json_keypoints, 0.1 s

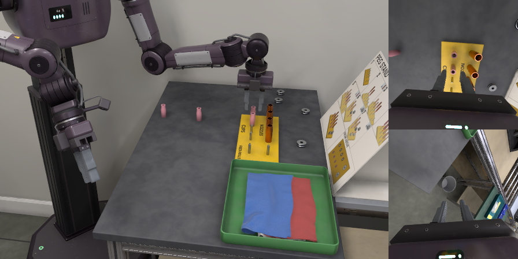R 574 -193 1003, 53 0 -85, 85 0 53, 31. L 443 452 915, 0 0 -100, 75 66 0, 33. Base. Camera 1357 -510 1604, -68 53 -51, 62 79 -1
{"right": {"points": [510.4, -192.7, 1104.7, 552.4, -193.1, 989.4, 595.9, -193.0, 1016.6]}, "left": {"points": [442.6, 451.7, 1034.7, 462.6, 469.2, 914.7, 422.9, 433.9, 914.7]}, "base": [0.0, 0.0, 0.000]}

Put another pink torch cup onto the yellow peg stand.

{"right": {"points": [510.3, -192.9, 1104.7, 552.2, -193.1, 989.4, 595.7, -193.1, 1016.7]}, "left": {"points": [433.3, 446.2, 1034.8, 453.6, 463.8, 914.8, 413.5, 428.1, 914.8]}}
